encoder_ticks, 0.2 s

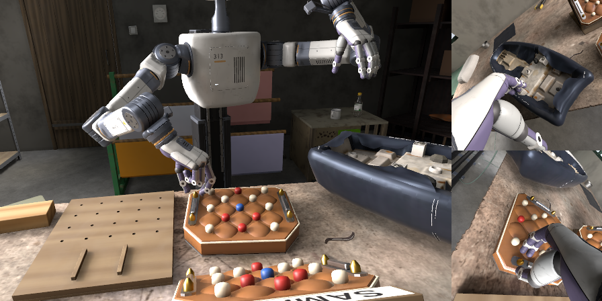R joints 41 48 -26 91 80 -81 -36, 573 -288 66, 0 0 -100, 53 85 0, 24, tips 15 27 125, 24 66 125, 7 67 125, -10 40 65, -22 40 59. L joints 92 45 -59 111 69 -102 56, 541 188 311, 0 0 -100, -100 0 0, 96, tips 15 12 123, 21 -106 124, 4 -106 125, -13 -107 122, -28 -104 102. Torso joints 695. Base. Camera 1253 -477 436, -86 35 -36, 38 92 -2
2514,2590,1749,3084,2956,1132,1636,24,15,27,125,24,66,125,7,67,125,-10,40,65,-22,40,59,3091,2563,1381,3306,2829,884,2688,96,15,12,123,21,-106,124,4,-106,125,-13,-107,122,-28,-104,102,695,0,0,2048

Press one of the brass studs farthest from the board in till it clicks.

2533,2592,1751,3089,2962,1113,1649,24,15,27,125,24,65,125,7,67,125,-10,40,66,-21,39,60,3090,2562,1381,3306,2829,884,2688,96,15,12,123,21,-106,124,4,-106,125,-13,-107,122,-28,-104,102,695,0,0,2048
